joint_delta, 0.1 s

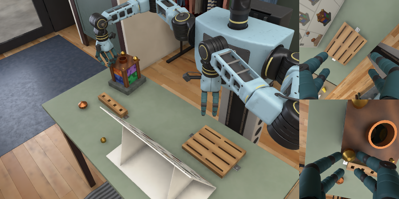R joints 78 114 -80 106 -85 86 65, 292 -562 166, 2 1 -100, -32 95 0, 26, tips 18 -21 131, 19 21 131, -19 17 130, -19 -17 129. L joints 98 29 -75 135 -71 98 -33, 252 51 251, 0 0 -100, -78 -63 0, 79, tips 19 48 131, 19 -48 131, -19 -48 131, -19 48 131. Torso joints 730. Base. Camera 802 453 895, -43 -60 -67, -75 65 -10

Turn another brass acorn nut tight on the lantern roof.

R503517495528503498113501t500499501i500500500m500504502r500496502 L499500499501499499500501t500500500i500500500m500499500r500501500 B500500500
